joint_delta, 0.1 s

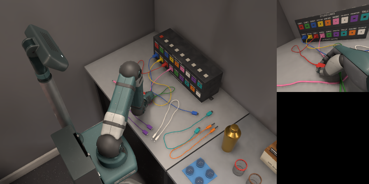R joints -38 56 124 -60 63, 458 364 13, 10 76 -64, 99 -12 1, 7, tips 16 32 124, 15 62 126, 7 45 63. Torso joints 697. Base. Camera -115 -640 1497, 29 55 -78, 84 -54 -6

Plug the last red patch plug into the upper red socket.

R497434473708337493t500509498i501490497m500500500
